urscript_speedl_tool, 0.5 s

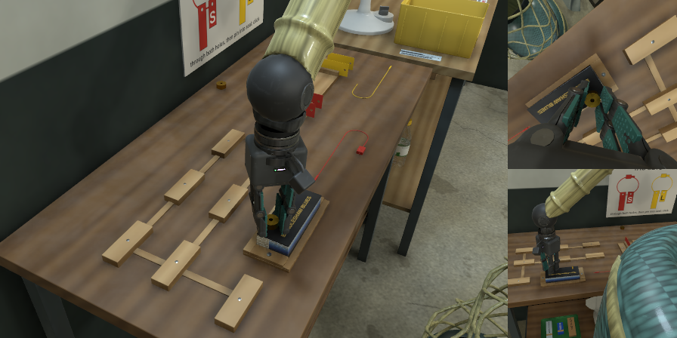R 42 522 551, 0 100 0, -98 0 -20, 23. Camera 580, 2 61 79, 100 -3 0

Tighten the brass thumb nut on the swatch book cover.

speedl(in_tool([0.000, 0.001, 0.000, 0.00, 0.00, 0.17]), a=5)
rq_move(234)
